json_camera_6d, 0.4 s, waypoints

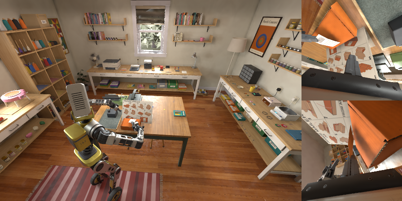R -232 277 1570, -58 -33 75, -3 92 38, 0. L -390 131 1603, 46 51 73, -56 -47 69, 0. Base. Camera 1234, 0 -83 -56
{"right": {"position": [-0.232, 0.277, 1.570], "rotation": [0.816, -0.199, 0.543, -0.029, 0.924, 0.381], "gripper": 0.000}, "left": {"position": [-0.390, 0.131, 1.603], "rotation": [-0.690, 0.720, -0.068, -0.557, -0.469, 0.685], "gripper": 0.000}, "base": [0.000, 0.000, 0.000]}

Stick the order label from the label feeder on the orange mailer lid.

{"right": {"position": [-0.235, 0.298, 1.582], "rotation": [0.815, -0.174, 0.553, -0.035, 0.938, 0.346], "gripper": 0.000}, "left": {"position": [-0.309, 0.172, 1.610], "rotation": [-0.722, 0.691, -0.034, -0.501, -0.488, 0.714], "gripper": 0.004}, "base": [0.000, 0.000, 0.000]}
